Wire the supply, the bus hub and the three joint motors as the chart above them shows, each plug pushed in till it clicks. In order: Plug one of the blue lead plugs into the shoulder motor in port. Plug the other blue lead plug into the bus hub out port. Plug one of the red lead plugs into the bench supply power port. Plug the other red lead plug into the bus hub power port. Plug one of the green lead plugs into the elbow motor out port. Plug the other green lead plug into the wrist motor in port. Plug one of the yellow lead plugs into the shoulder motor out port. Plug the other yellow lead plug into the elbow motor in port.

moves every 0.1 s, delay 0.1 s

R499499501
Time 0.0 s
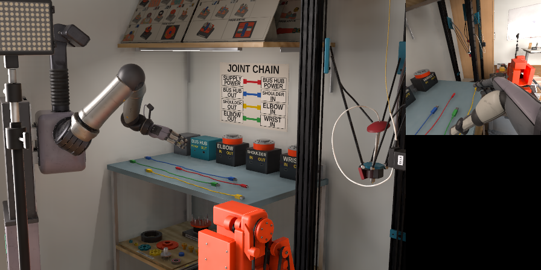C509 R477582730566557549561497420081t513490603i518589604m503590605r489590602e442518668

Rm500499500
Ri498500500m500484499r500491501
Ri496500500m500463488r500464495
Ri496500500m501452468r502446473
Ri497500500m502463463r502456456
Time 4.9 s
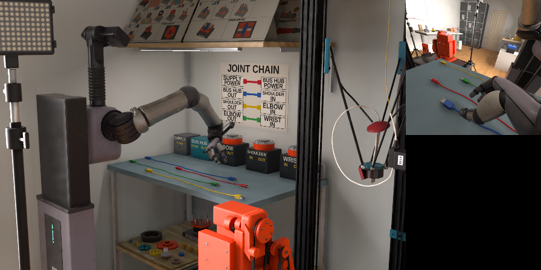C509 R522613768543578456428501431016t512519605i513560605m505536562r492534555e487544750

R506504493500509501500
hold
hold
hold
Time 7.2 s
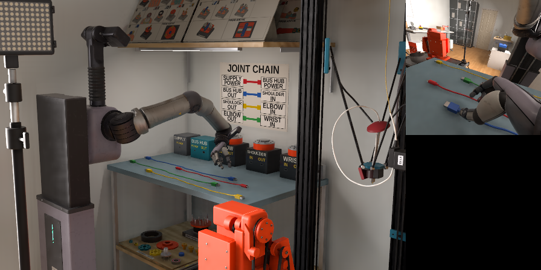C509 R526619762541579454426500433016t512519605i513560605m505536562r492534555e489548748

R509519486501495500500
R507516489501497500500
R505513493500498500500
R503509496
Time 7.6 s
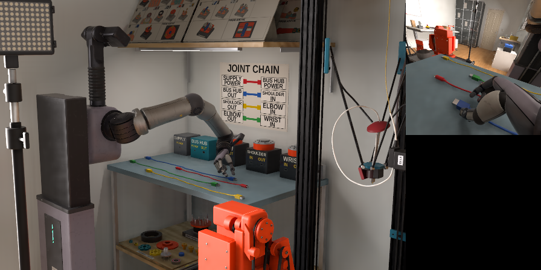C509 R529624759542579456428500431016t512519605i513560605m505536562r492534555e491550746

R501505498
hold
hold
hold
hold
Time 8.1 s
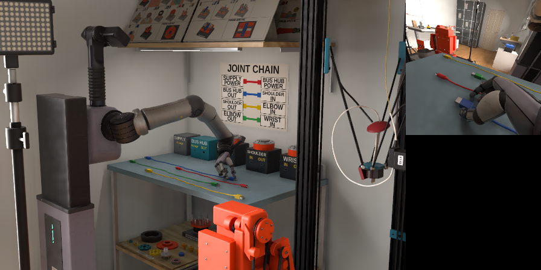C509 R529625758542579456428500430016t512519605i513560605m505536562r492534555e491551746

R499500500
R499501500
R499502500
R498502501
R498502501
R498502500
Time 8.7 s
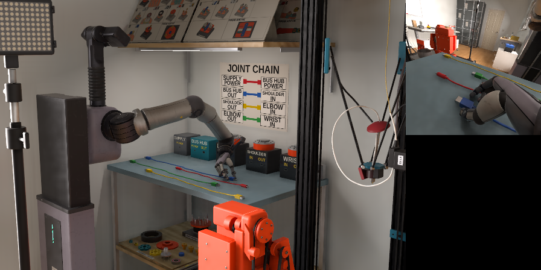C509 R529626758543579456428500430016t512519605i513560605m505536562r492534555e491552747

R499502500
R499502500
R499499500
hold
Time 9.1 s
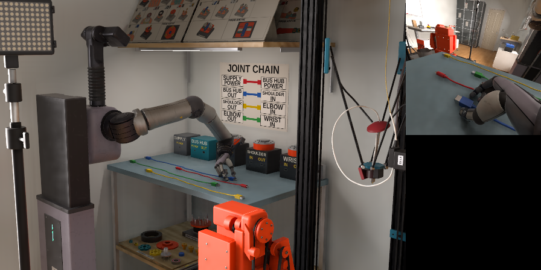C509 R529627758543579456428500430016t513519605i513560605m505536562r492534555e491552747

hold
Rt499499500
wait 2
Rt500505500i500497500
Ri500496500
Rt500505500
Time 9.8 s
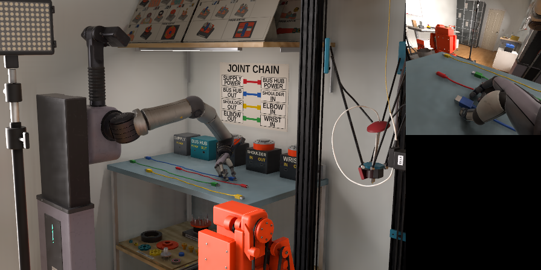C509 R529627758543579456428500430013t513522605i513558605m505536562r492534555e491552747

Rt500505500i500496500
Rt499504500i500496500
Rt499505500i500496500
Rt499505500i500496500
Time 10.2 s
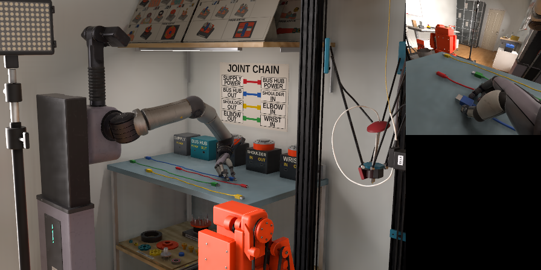C509 R529627758543579456428500430007t513526605i513554605m505536562r492534555e491552747

Rt499505499i500496500
Rt500504498i501497499
Rt500510497i501491497m500500498r500500498
R499498500t501511496i502490496m500500497
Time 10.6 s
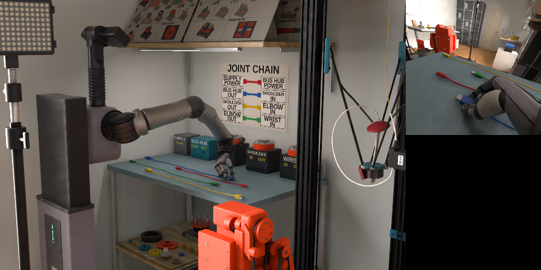C509 R529627758543579456428500430005t513527605i513553605m505536562r492534555e491552747

R499490500500498500500t500506498i501494498r500500497
R499481501500496500500m500500497
R499473503500489500500m500500497r500500498
R500470507500482500500r500500498
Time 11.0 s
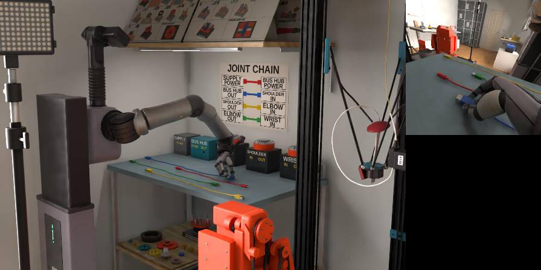C509 R529623758544579457430500428004t513528604i513552605m505537559r492534552e490548745

R502473511500476500500
R503479514500472500500m500500497r500500498
R503485515500469500500
R503488516500468500500
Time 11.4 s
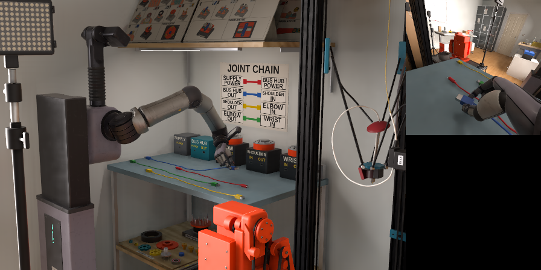C509 R531614763555579475459500409004t513528604i513552605m505537555r492534550e487539743

R504491516500468500500r500501499
R504493517500468500500t501508498i501493498m500501499r500501499
R505497517500468500500t501506499i500495499
R505499517500468500500r500501499
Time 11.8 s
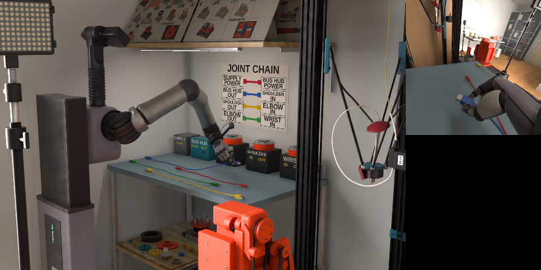C509 R533612770561579498496500400005t513528604i513552605m505538554r492535549e485533741

R506502517500468501500
R506504518500468501500i501494498
R508506519500469500500
R511508521500470500500t500506498i501493498
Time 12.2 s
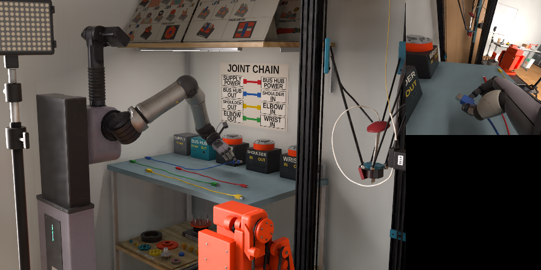C509 R535613776557580518530500405005t513528605i513552605m505538554r492536548e485531737

R514508522500473500500
R516509522500476500500t500508498i501492498
R517508520500482500500t501510497i502491497r500501499
R517507518500487500500t501511496i502489496m500500499
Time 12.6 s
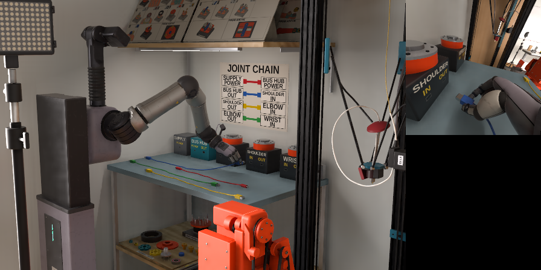C509 R540616784549580535558500419005t513528604i513552605m505538554r492536548e486533737

R511504512500492500500t501513496i502488496
R505501506t500511497i501490497
Rt500509497i501491497
Rt500505498i501495498
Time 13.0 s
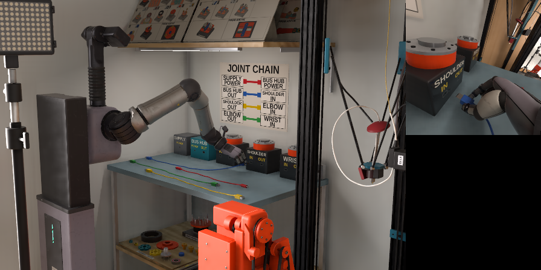C509 R544618788545580539565500424004t513528604i513552605m505538553r492536547e487535737

Rm500500501
Ri501495499r500499501
hold
Rt501507498i501494498
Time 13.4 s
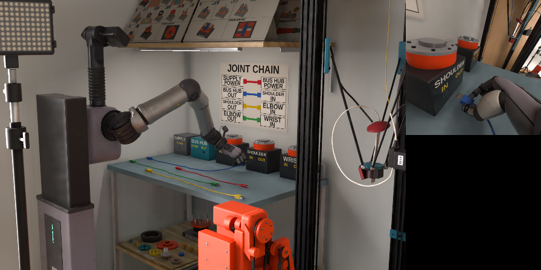C509 R544618788545580539565500424005t513528604i513553605m506538554r492536548e487535737

Rt501509498i501490497
Rr500500499
Rt500510497m500500499r500501499
hold
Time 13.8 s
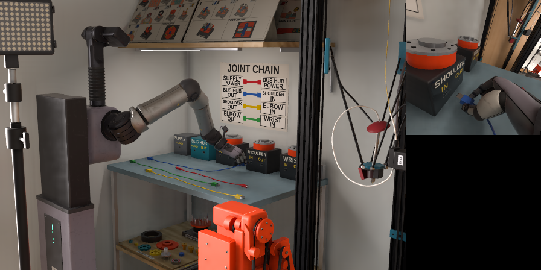C509 R544618788545580539565500424004t514528604i513552605m506538554r492536548e487535737

hold
R503500507498495499500
R508501513496491499500
R509501514497492499500
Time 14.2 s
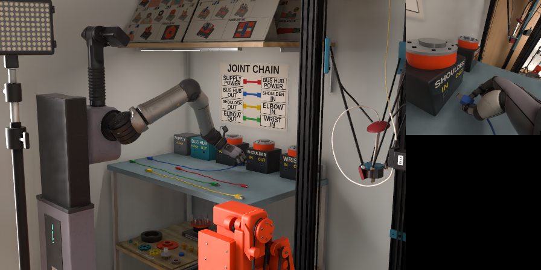C509 R545618789544580539568499426004t514528604i513552605m506538553r492536547e487535738

R508500511
R506499508
R504499506
R503499505
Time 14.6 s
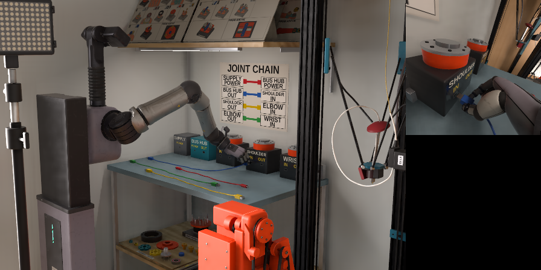C509 R548619793543581540571497430004t513528604i513552605m506538553r492536547e488537740

R502499504
hold
Rt501510497i502489496
R500499502t502513496i502486495
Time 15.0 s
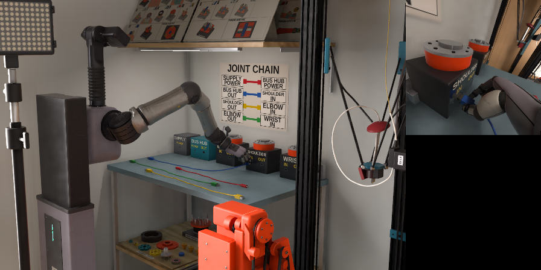C509 R549619794543581540571497430004t513528604i513552605m506538553r492536547e488538741

Rt503515495i503484494
Rt503517493i503482493
Rt503520492i504480492
R500499503t504526488i505474487
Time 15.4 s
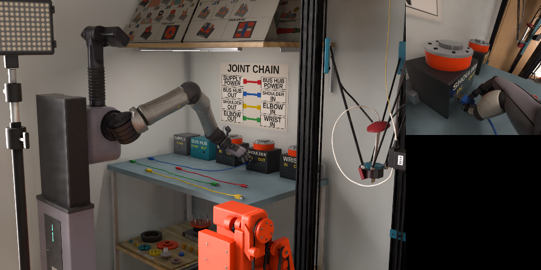C509 R549619794543581540571497430003t513529604i514552605m506538553r492536547e488538741

R502499506t504527487i505473486
R503499509500501500500i502472485
R503499511500502500500
R503500510500503500500
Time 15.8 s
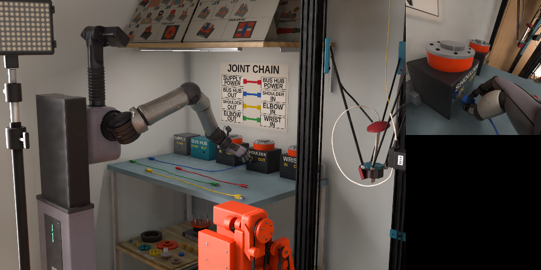C509 R550619795543581539570497429002t512530604i513552605m506538553r492536547e488539742

R504500511500503499500
R504500511
R505500511
R505500510
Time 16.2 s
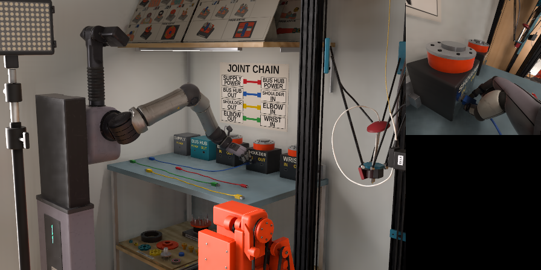C509 R550618796545581537568496426002t510531603i513553605m506538553r492536547e487540744

R505500509t509524489i506472486
R506501509
R505501508
R504500508
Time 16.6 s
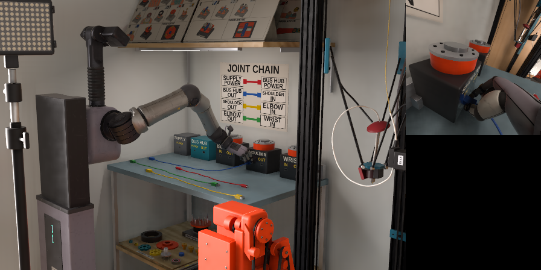C509 R551618797545581537568496427002t510531603i513553605m506538553r492536547e488541745

hold
hold
R501500504
R499500501501497500500
R497500499
